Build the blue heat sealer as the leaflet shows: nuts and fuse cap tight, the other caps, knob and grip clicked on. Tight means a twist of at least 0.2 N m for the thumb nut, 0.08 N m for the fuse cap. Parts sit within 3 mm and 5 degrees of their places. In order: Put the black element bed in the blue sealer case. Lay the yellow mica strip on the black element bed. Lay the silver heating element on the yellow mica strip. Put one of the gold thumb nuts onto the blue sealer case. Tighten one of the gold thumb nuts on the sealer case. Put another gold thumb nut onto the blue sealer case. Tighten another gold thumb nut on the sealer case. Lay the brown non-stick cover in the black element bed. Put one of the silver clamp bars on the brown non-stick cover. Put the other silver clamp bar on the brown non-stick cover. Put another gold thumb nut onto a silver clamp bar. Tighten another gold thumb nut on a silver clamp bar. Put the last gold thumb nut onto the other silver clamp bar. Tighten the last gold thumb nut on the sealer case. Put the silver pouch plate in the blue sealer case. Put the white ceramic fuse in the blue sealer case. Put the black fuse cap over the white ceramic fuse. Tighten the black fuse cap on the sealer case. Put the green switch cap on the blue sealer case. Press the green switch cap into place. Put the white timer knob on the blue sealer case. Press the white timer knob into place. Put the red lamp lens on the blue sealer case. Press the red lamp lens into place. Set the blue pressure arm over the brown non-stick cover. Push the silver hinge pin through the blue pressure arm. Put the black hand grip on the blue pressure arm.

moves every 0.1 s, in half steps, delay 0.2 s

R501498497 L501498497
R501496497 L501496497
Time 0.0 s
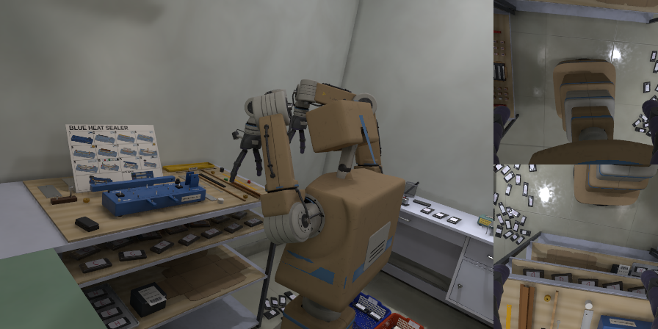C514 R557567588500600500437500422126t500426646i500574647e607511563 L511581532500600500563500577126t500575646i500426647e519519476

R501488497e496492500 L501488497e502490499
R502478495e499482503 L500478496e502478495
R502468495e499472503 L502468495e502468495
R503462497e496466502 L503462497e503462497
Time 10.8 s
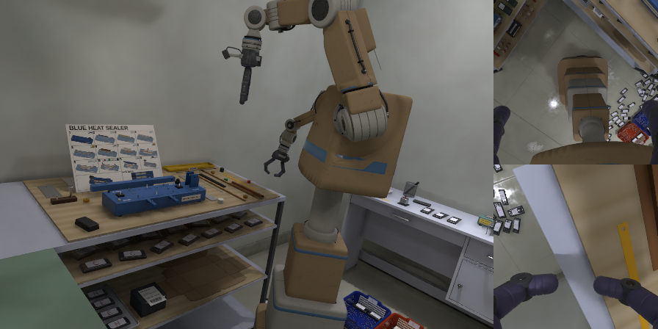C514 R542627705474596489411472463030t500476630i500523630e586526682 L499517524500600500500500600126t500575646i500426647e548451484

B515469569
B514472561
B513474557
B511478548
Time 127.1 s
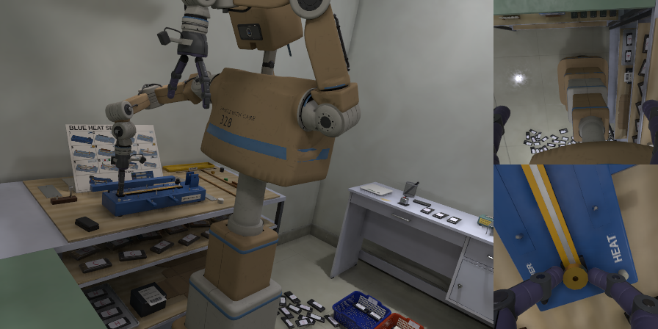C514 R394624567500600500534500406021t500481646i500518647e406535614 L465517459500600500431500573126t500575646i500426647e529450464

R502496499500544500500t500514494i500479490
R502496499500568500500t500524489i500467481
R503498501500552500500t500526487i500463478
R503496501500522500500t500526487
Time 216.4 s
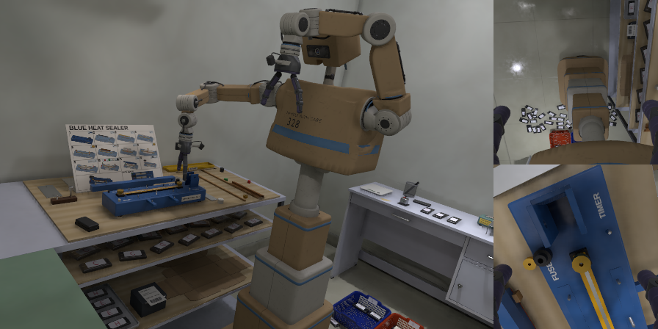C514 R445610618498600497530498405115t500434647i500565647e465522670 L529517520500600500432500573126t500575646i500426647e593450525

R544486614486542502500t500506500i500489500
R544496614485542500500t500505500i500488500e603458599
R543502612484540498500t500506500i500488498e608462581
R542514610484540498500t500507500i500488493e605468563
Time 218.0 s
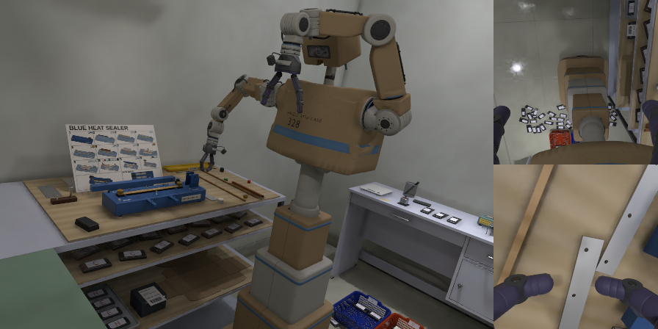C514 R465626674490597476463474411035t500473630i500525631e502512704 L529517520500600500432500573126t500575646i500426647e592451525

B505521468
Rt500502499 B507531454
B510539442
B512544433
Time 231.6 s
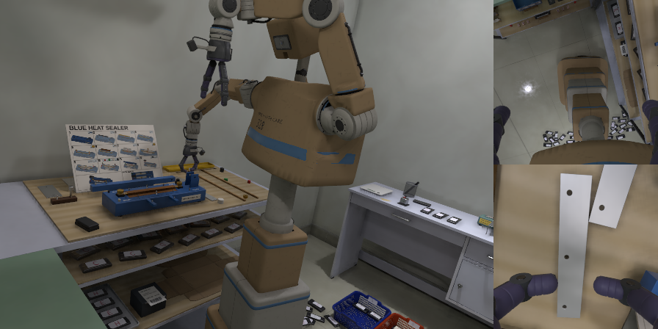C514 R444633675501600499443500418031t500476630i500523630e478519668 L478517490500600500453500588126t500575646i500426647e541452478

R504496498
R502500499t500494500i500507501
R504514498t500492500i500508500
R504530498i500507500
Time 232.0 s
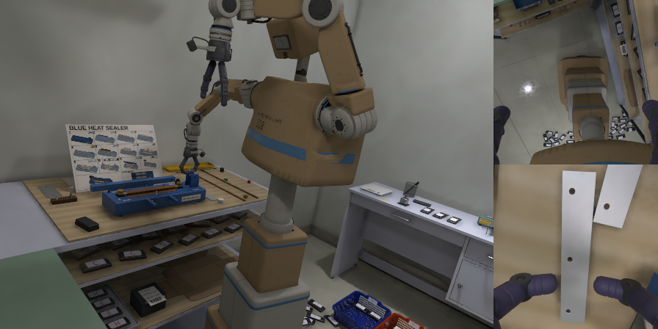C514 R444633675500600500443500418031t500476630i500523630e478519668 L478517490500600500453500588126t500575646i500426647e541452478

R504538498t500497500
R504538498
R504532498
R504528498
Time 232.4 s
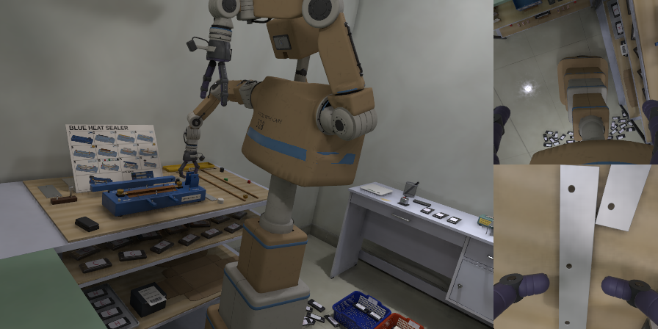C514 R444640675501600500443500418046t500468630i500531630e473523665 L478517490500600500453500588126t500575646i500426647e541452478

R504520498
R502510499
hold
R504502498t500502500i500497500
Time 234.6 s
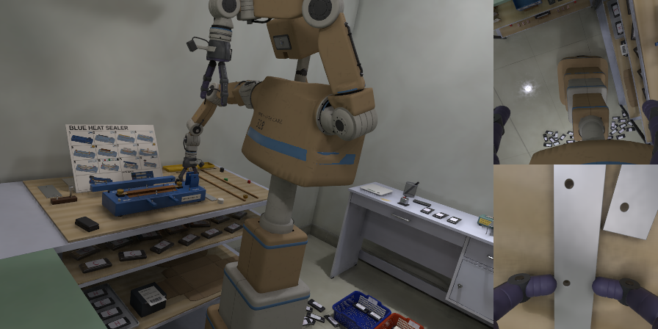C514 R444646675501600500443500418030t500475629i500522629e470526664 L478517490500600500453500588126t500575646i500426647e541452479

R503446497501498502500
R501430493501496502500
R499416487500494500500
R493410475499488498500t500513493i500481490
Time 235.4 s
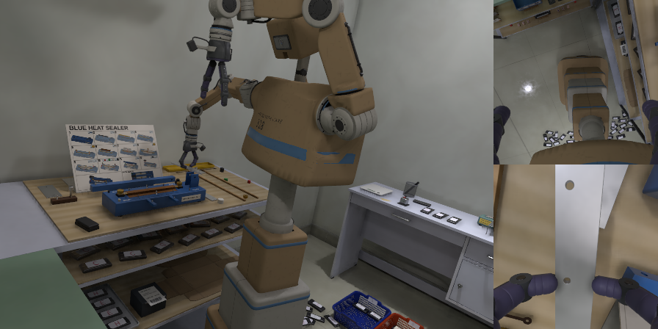C514 R442620668500600500453500412029t500476631i500522630e484513671 L478517490500600500453500588126t500575646i500426647e541452478

R467466412500458500500
R465478406500456500500
R466488408499456498500
R465494406499454498500
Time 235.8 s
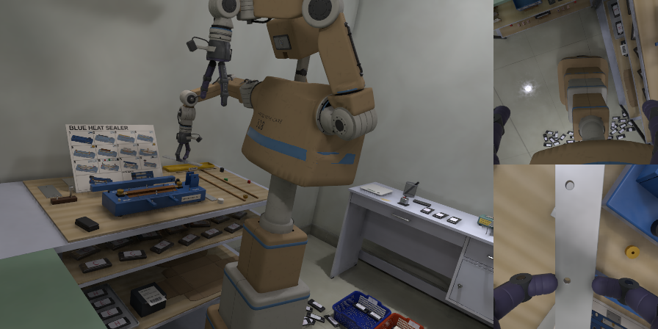C514 R435611651500600500480500402029t500476631i500522630e477515668 L478517490500600500453500588126t500575646i500426647e541452479

R467496407500454500500
R467496405500454500500e432520451
R467498405500456500500
R465500406500456500500
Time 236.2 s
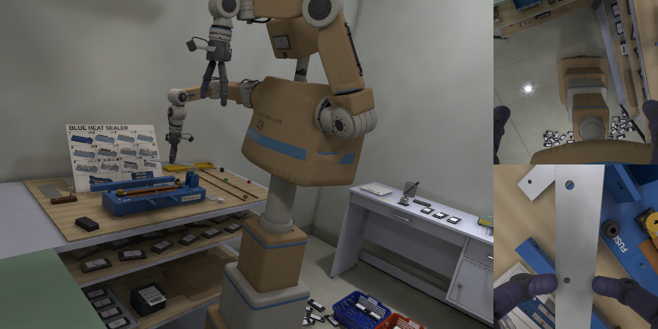C514 R427610632500600500514500401029t500476631i500522630e464521660 L478517490500600500453500588126t500575646i500426647e541452478

R467504407500456500500
R467510407500456500500e441508428
R467518412498456501500e444504422
R470528423499462503500e454510426
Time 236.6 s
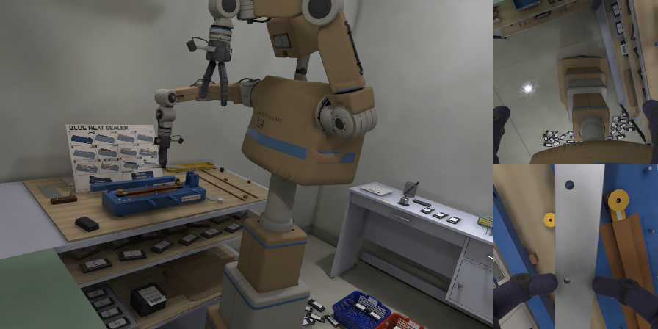C514 R419611612501600500545500411029t500476631i500522630e451524645 L478517490500600500453500588126t500575646i500426647e541451478

R479538437501470502500
R489542461501482502500
R496538482498490501500
R502522495
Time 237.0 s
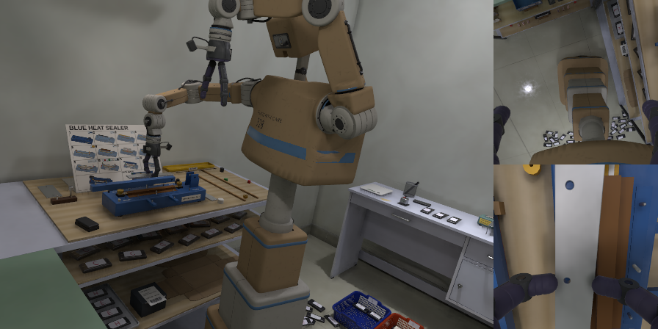C514 R413619597501600501567500426029t500476631i500522630e444527632 L478517490500600500453500588126t500575646i500426647e541451478

hold
hold
hold
hold
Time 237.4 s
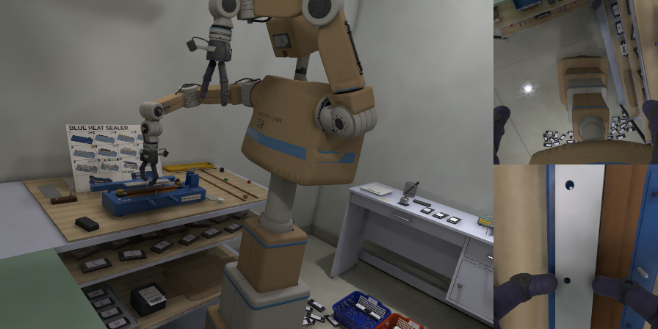C514 R413624595501600500569499427029t500476631i500522630e443529631 L478517490500600500453500588126t500575646i500426647e541451478

R502496499
R502498499503500501500
R504504498508500503500
R504508498
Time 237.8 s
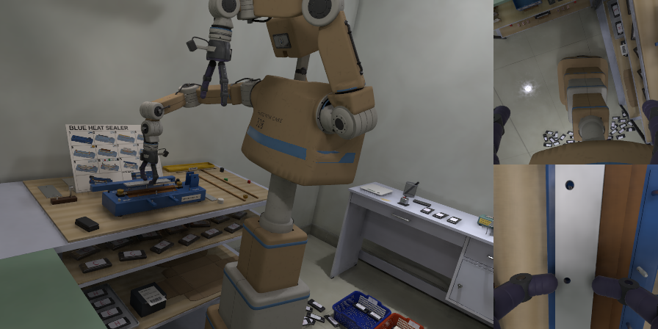C514 R412624595500600500569500427029t500476631i500522630e443529631 L478517490500600500453500588126t500575646i500426647e541451478

R504512498503500503500
R502512499500500500500
R502508499496500495500
R502504499491500491500
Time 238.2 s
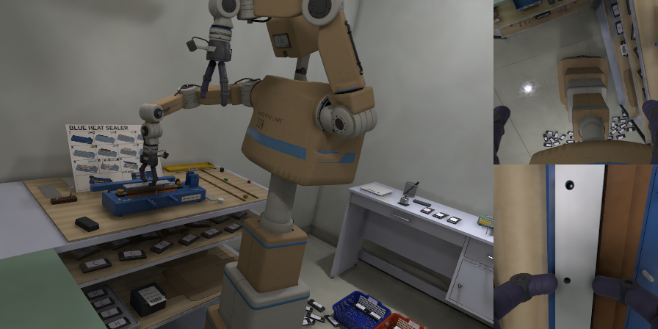C514 R413626595499600504569503427029t500476631i500522630e443531629 L478517490500600500453500588126t500575646i500426647e541451478

R502502499489500490500
R502500499490500493500
hold
R502496499
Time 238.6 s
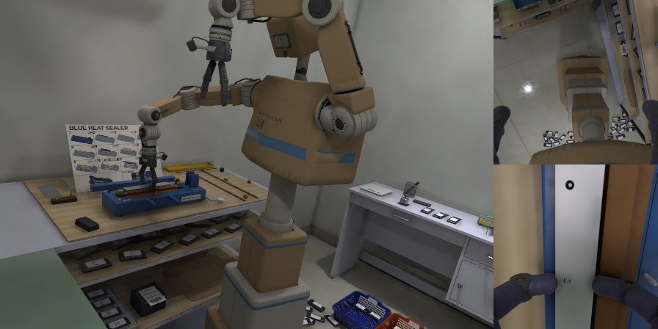C514 R413628595505600498569495427029t500476631i500522630e443532629 L478517490500600500453500588126t500575646i500426647e541451478

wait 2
Rt500507497i500490496
Rt500501500i500499500
Rt500498500i500502500
Rt500495500i500504500
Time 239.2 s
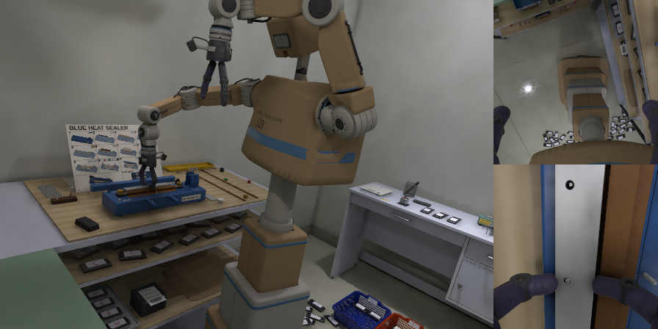C514 R413628595506600496569493427029t500476631i500522631e443532629 L478517490500600500453500588126t500575646i500426647e541451478

Rt500492500i500508500
Rt500495500
Ri500506500
hold
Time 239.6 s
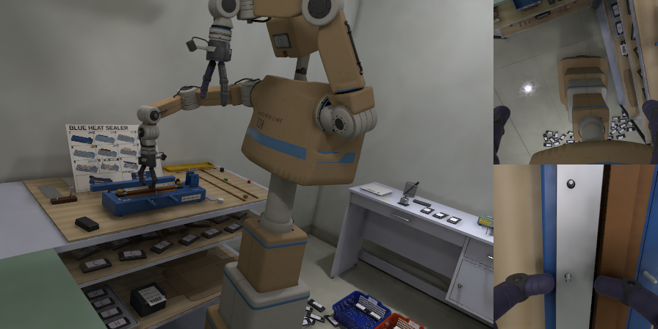C514 R412628595506600496569493428040t500470631i500526630e443531629 L478517490500600500453500588126t500575646i500426647e541451478

R504482500
R505454502
R521430517i500499500
R547424541499500503500i500499500
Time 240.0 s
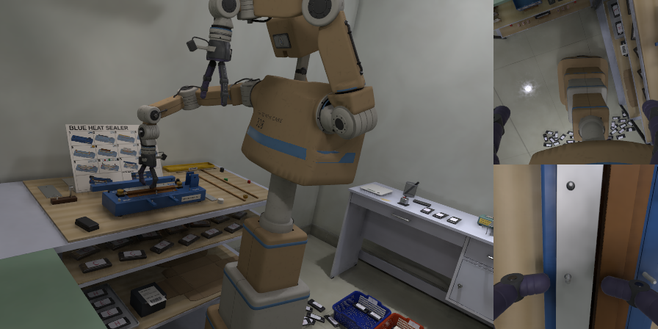C514 R413626596506600496568493427045t500469631i500531630e443529630 L478517490500600500453500588126t500575646i500426647e541451478

R567440562498500505500
R582466577500498504500
R591486586500498504500
R593496586499498503500
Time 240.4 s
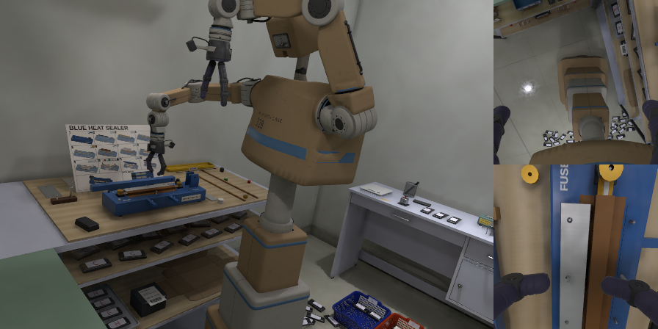C514 R422613605502600496569495428044t500469631i500530630e454523649 L478517490500600500453500588126t500575646i500426647e541451478

R593498586497498503500
R591496586498500505500
R591500586498500505500e612466560 Le496502506
R589510583498498505500e610470545
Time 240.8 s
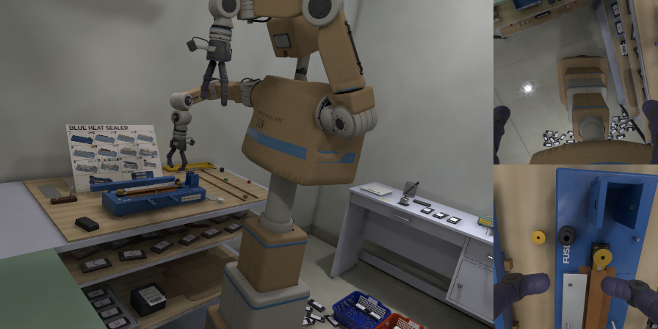C514 R441612624498600495570498429044t500469631i500530630e474517667 L478517490500600500453500588126t500575646i500426647e541451478

R580534572498498505500e587478529
R563564557e545492513
R540576537499500503500
R522568519
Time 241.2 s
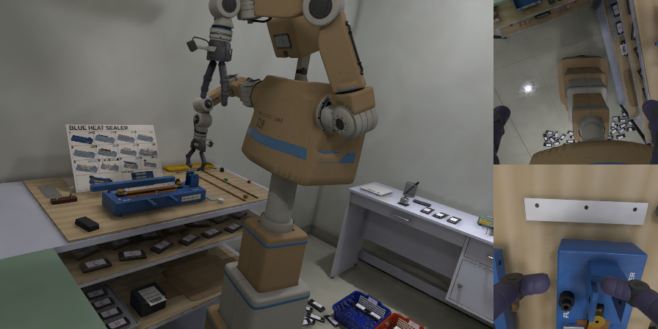C514 R458618641495600494571500429044t500469631i500530630e492512673 L478516490500600500453500588126t500575646i500426647e541451478

R508542508
R505518502
hold
hold
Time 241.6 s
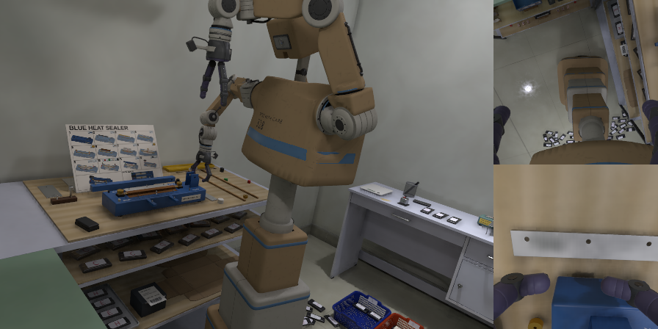C514 R462631645494600494571500429044t500469631i500530630e488515672 L478517490500600500453500588126t500575646i500426647e541452478

R502496499
R495512494
R486538484
R484554479
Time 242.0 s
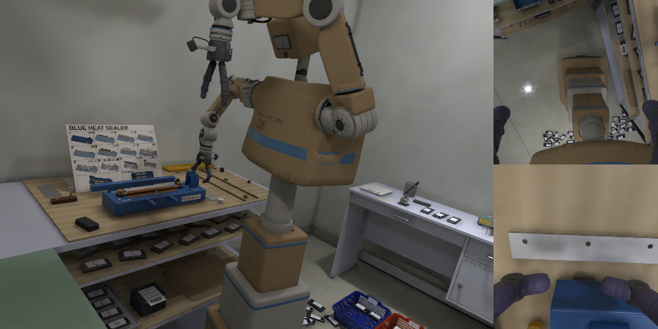C514 R462631645494600494571500429044t500469631i500530630e487515672 L478517490500600500453500588126t500575646i500426647e541452478

R488552483503500501500
R495540489
R502524495
R506512499
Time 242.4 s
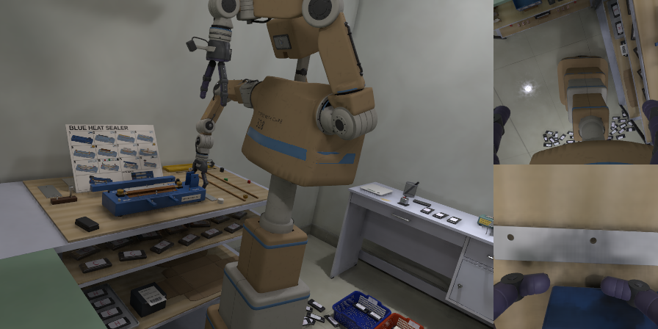C514 R458642641494600495571500429044t500469631i500530630e474522666 L478517490500600500453500588126t500575646i500426647e541452478

R511506506
R516500511
R524498520t500500499
R532498527
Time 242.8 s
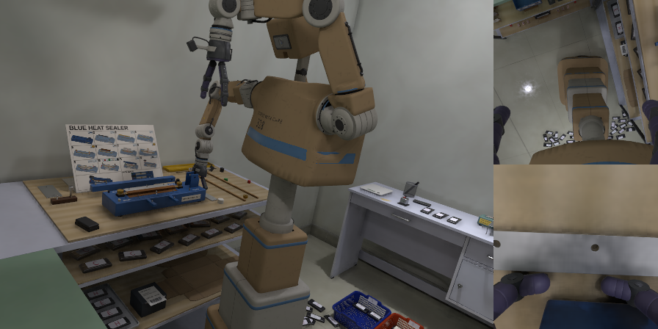C514 R459645642494600495571501429044t500469631i500530630e473523666 L478517490500600500453500588126t500575646i500426647e541452478

R534496531e510490509
R528494525e507490506
R517492514e503492503
R506478504e510486509
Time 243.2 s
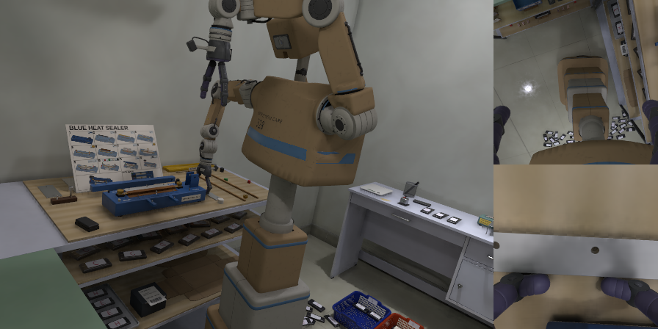C514 R465645648494600495571501429044t500469630i500530630e476521667 L478516490500600500453500588126t500575646i500426647e541451478

R502456499e524466514 Le497504503
R502440499
R502432499
R502446499
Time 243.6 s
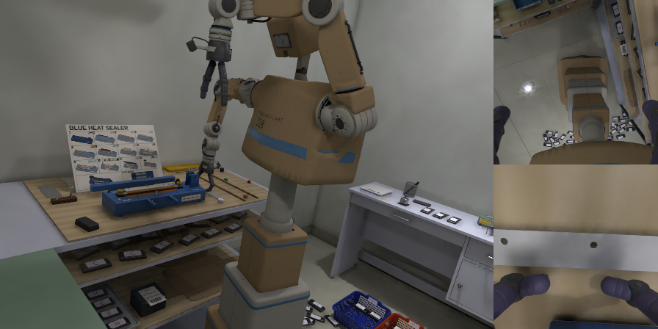C514 R466639649494600495571501429044t500469630i500530630e481515670 L478517490500600500453500588126t500575646i500426647e541451478

R502474499
R502492499
hold
hold
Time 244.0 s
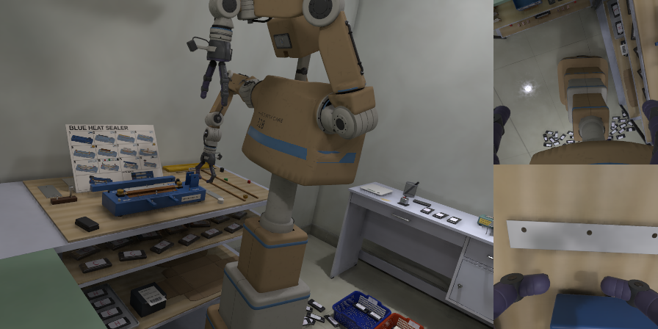C514 R466631649493600495571501429044t500469630i500530630e485510671 L478517490500600500453500588126t500575646i500426647e540451478

hold
hold
R501496497
R501498497
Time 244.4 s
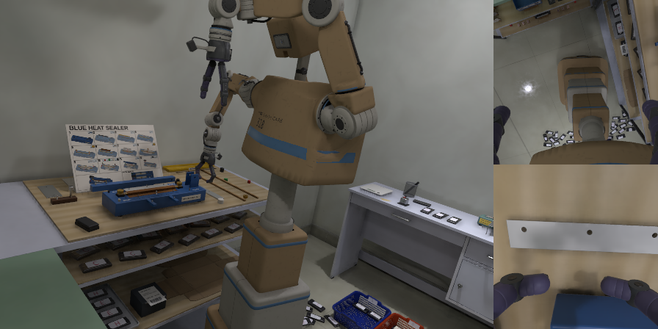C514 R466631649494600495571501429044t500469630i500530630e485510671 L478517490500600500453500588126t500575646i500426647e540451478

hold
hold
hold
R492496508502476499500t500499500i500501500
R479498518503448501500
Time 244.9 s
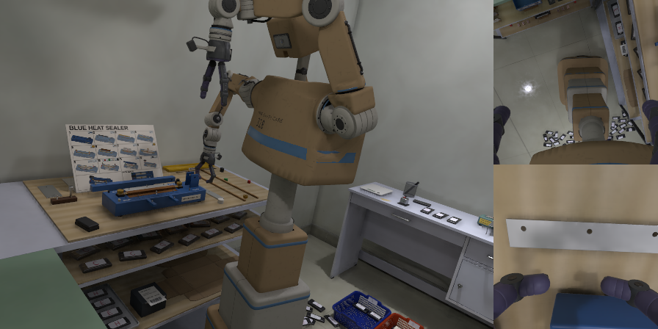C514 R466631648494600495571501429044t500469630i500530630e485510671 L478517490500600500453500588126t500575646i500426647e540451478

R469500525505428502500
R465500529508416503500
R464500531507410501500
R464500531507408501500
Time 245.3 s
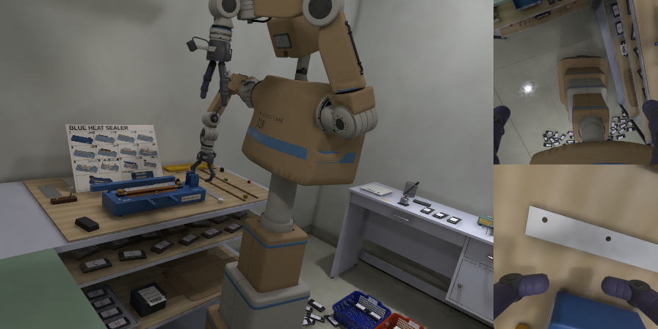C514 R461632653495600495593503462046t500468630i500530630e483511670 L478517490500600500453500588126t500575646i500426647e540451478

R463498530507410501500
R464498531506408499500
R463500530504408500500
R464500531504410500500
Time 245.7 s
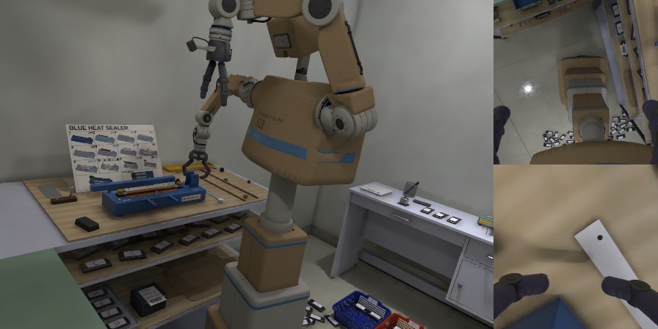C514 R452632660497600497596503529046t500468630i500531630e479513669 L478517490500600500453500588126t500575646i500426647e541451478

R462500532504408500500
R464500531504412500500
R469498525504426498500
R478498519504444498500
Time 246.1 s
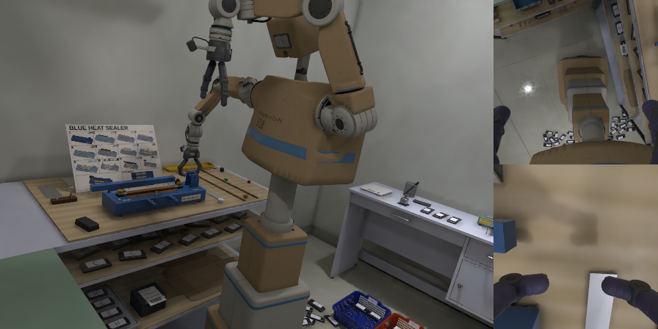C514 R444633666499600498557502582046t500468630i500531630e476516667 L478517490500600500453500588126t500575646i500426647e541451478

R489498509503468501500
hold
hold
R504496500500500500500
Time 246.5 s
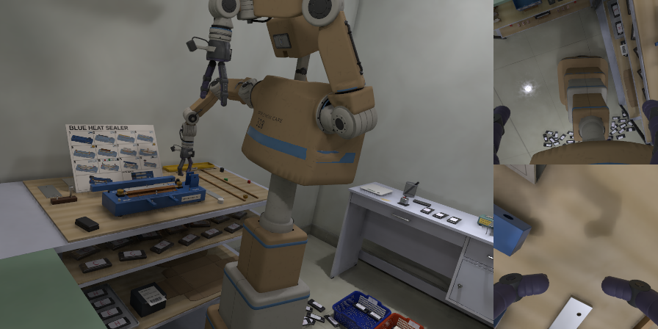C514 R439633670500600500527500596046t500468630i500531630e474518666 L478517490500600500453500588126t500575646i500426647e541451478

hold
R502496499
B501500500
B504503495
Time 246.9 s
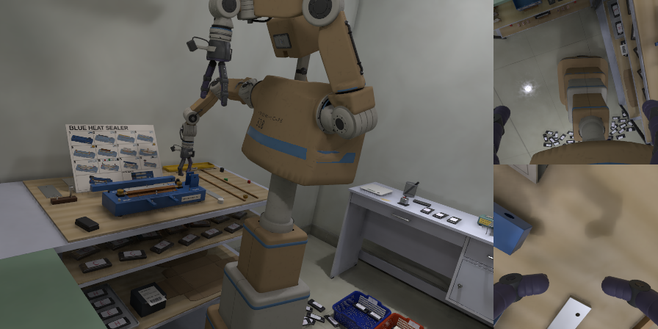C514 R440633670500600500526500596046t500468630i500531630e474518666 L478517490500600500453500588126t500575646i500426647e541451478

B511508486
B519514476
B526520467
B532524459
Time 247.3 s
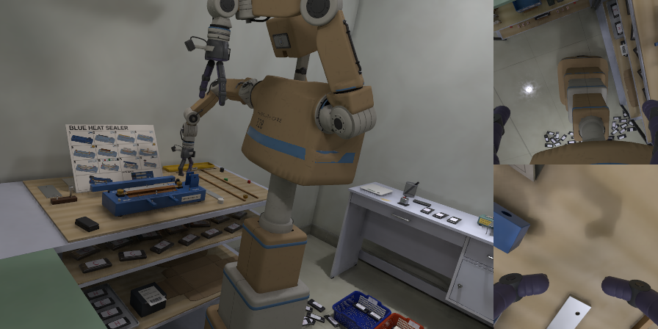C514 R441633670500600500529500596046t500468630i500531630e476518664 L475516489500600500456500590126t500575646i500426647e535451473

B538528451
B543531445
B547534440
B548535439
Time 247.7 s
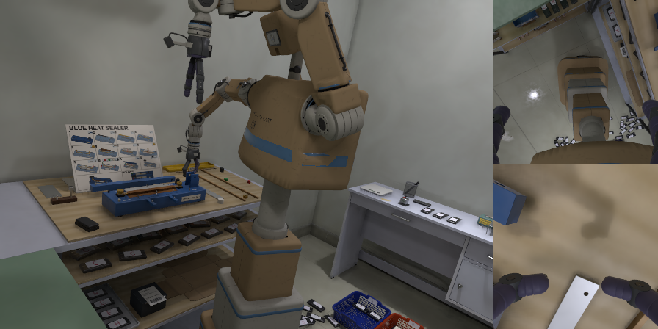C514 R450633666500600500541500591046t500468630i500531630e485518655 L460517482500600500468500595126t500575646i500426647e517451458

B549535439
B547534441
B544532444
B540528450
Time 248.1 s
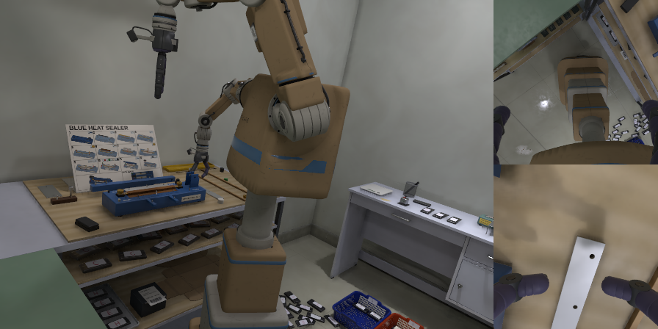C514 R462633659500600500557500582046t500468630i500531630e494518642 L438517476500600500485500599126t500575646i500426647e490451443

B535525456
B528521464
B521516474
B513510483
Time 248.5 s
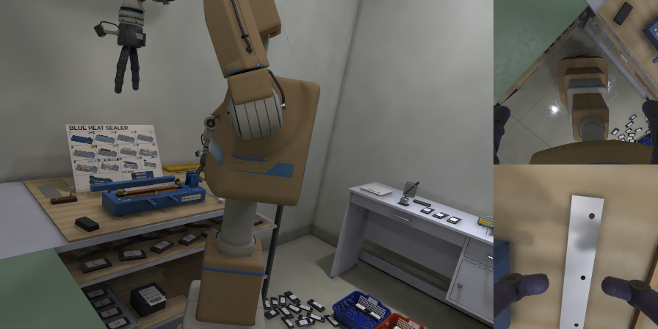C514 R470633652500600500568500573046t500468630i500531630e499518632 L421517475500600500499500600126t500575646i500426647e469451435

hold
hold
hold
hold
